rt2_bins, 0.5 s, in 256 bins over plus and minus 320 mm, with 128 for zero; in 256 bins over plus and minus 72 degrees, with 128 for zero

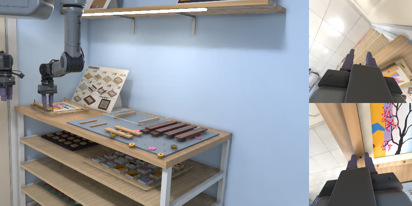R 343 -3 46, 0 0 -100, 73 -69 0, 27. L 290 211 85, 0 0 -100, 99 -11 0, 38. Base. Camera -1247 -685 402, 98 4 -18, 5 -100 6

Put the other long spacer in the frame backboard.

0 128 128 124 129 128 129 255 128 128 128 128 128 128 152 128 128 128
